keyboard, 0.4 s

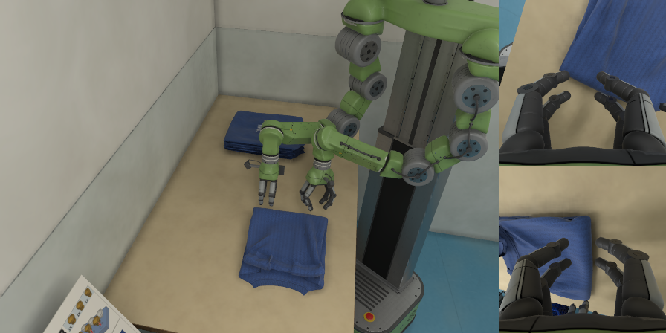R 72 1049 1174, -4 98 -21, 17 21 96, 39, tips 19 -28 146, 18 28 146, -18 28 147, -18 -28 147. L 247 1049 1144, -4 98 -20, -96 -10 -26, 40, tips 18 28 146, 18 -28 147, -18 -28 147, -18 28 146. Base. Camera 1130, 0 61 79, 100 -1 0

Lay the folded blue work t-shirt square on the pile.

R> d1 f6 s1 L> a1 f6 i1 q16 j3
